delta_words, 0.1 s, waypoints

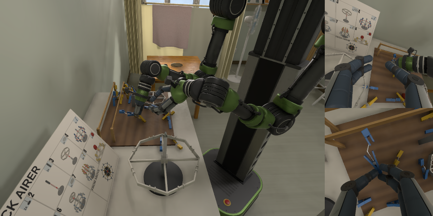R -110 549 716, -24 96 14, 17 -10 98, 0, tips 0 -10 145, 12 9 147, -12 4 145. L -22 384 559, -80 59 12, -6 -28 96, 28, tips 0 23 145, 12 -22 147, -12 -22 147. Base. Camera 662, 2 58 81, 100 -3 0

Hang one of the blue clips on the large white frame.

R right 23 up 12 near 25 tipaway 1 ccw 35 tipleft 15t500506497i500489496m500501500 L left 29 down 12 away 17 tipaway 20 ccw 7 tipright 33 open 1t500500500i500500500m500500500 B500500501
